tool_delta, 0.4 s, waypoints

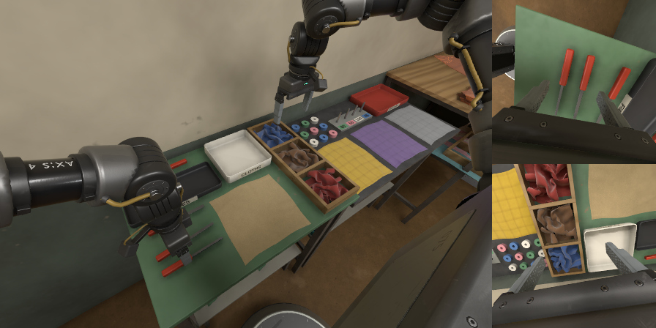R 158 390 576, 0 100 0, -80 0 -60, 110. L -145 548 224, 1 100 0, -60 0 80, 86. Base. Camera 615, 3 74 67, 100 -5 0

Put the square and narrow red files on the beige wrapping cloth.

R500500500 L501499556500501500500 B500500500
